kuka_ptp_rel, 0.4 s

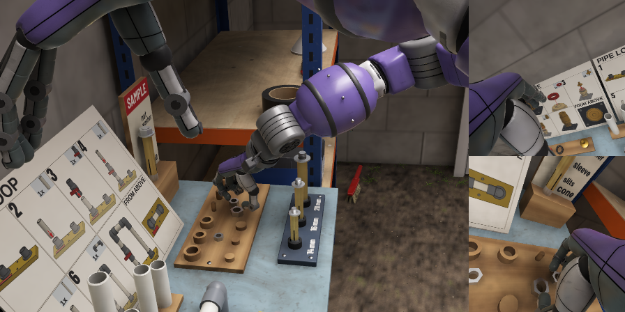R joints 79 78 -75 87 -137 53 -101, 493 -551 21, 2 -2 -100, 66 -75 3, 21, tips 17 22 106, 17 72 108, 6 43 74, -10 40 66. L joints 141 11 -78 63 -104 94 -130, 602 4 448, 0 0 -100, -100 0 0, 96, tips 15 12 123, 21 -106 124, 4 -106 125, -13 -107 122. Torso joints 435. Base. Camera 527 356 597, -4 -89 -45, -99 8 -7

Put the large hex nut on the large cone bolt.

R: PTP_REL {A1 -1.97, A2 -1.77, A3 -0.66, A4 -2.40, A5 -1.80, A6 -2.35, A7 1.84}
R: GRIP(12.3)
R: SET_thumb({thumb_x 0.9, thumb_y 4.8, thumb_z 0.1})
R: SET_index({index_x 0.2, index_y -7.3, index_z 0.2})
